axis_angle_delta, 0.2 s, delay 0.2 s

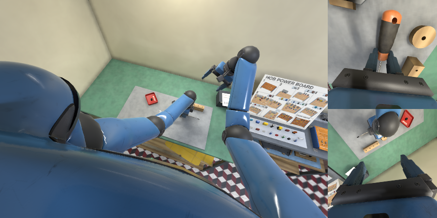R 639 2 349, 5 37 -93, 14 92 37, 94. L 566 85 37, 0 0 -100, 100 9 0, 27. Base. Head 25 60. Camera 91 28 912, 45 21 -87, 43 -90 0

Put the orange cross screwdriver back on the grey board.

right position: 0.0 0.0 0.0
left position: 0.0 0.0 -0.2; rotation: -0.21 0.59 0.78 0.1; gripper: 1.4
base: 0.0 0.0 0.0
head: -0.1 0.0
